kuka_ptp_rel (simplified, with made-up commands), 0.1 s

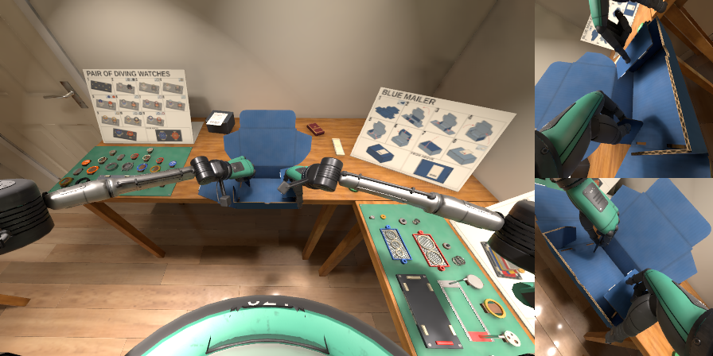R joints 53 48 -77 113 32 -58 52, 454 -84 956, 2 1 -100, 93 36 2, 69, tips 15 -11 123, 15 104 124, 6 43 74, -10 40 66, -21 39 59. L joints 63 44 -92 93 45 -20 0, 537 80 929, 42 1 -91, -41 89 -18, 0, tips 15 -42 123, 16 -54 125, 6 -45 63, -10 -43 56, -22 -42 51. Torso joints 393. Base. Head 0 48. Camera 84 0 1449, 66 0 -75, 0 -100 0

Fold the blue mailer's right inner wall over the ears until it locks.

R: PTP_REL {A1 -1.52, A2 0.44, A3 0.10, A4 0.69, A5 -3.85, A6 1.04, A7 2.48}
R: GRIP(68.5)
